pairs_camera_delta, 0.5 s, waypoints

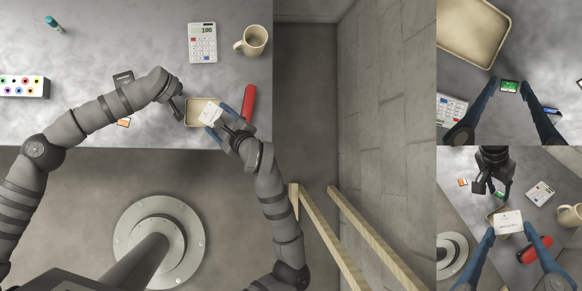R -1 -81 980, -40 -44 80, 53 -83 -19, 68. L -169 -177 1103, -5 -6 100, -94 33 -3, 55. Camera 1102, 0 -8 -100

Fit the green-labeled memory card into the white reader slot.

R: position x=+0 y=+0 z=+0 grip=-10 | L: position x=+0 y=+0 z=+4 rotation rx=+0.0 ry=-0.1 rz=+0.0 grip=-10
